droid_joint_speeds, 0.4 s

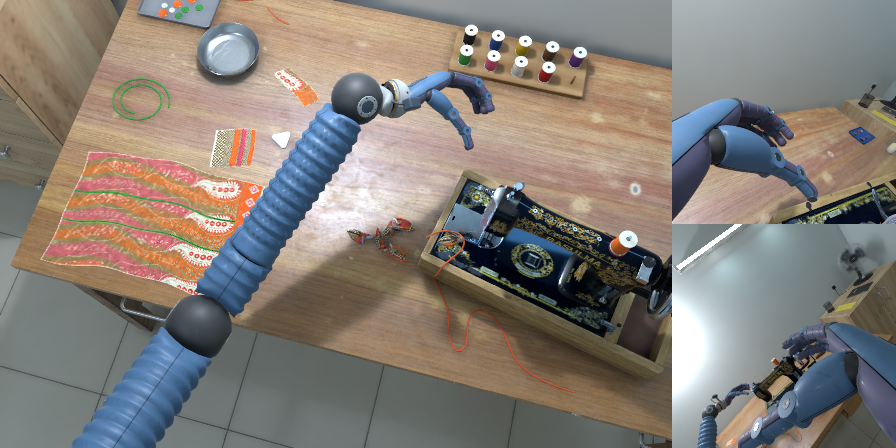R joints 51 40 -21 127 -121 52 -77, 660 -100 496, 14 99 -6, 99 -14 0, 116, tips 15 -27 139, 23 111 142, 6 111 142, -11 111 137. L joints 56 32 3 60 57 -60 32, 1006 578 243, 47 -73 -50, -85 -53 -2, 65, tips 15 2 143, 23 -78 142, 6 -78 142, -10 -78 137. Torso joints 325. Camera 512 182 1337, 15 31 -94, 86 -50 -2

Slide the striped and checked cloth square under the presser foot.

[0.00, 0.00, 0.00, 0.00, 0.00, 0.00, 0.00, 0.00, 0.000, 0.000, 0.000, 0.000, 0.000, 0.000, 0.000, 0.000, 0.000, 0.000, 0.000, 0.000, -0.25, 0.30, 0.03, 0.39, 0.00, -0.22, -0.12, 0.62, 0.001, -0.027, 0.003, 0.000, 0.021, 0.000, 0.000, 0.018, 0.000, 0.000, 0.019, 0.000, 0.000]
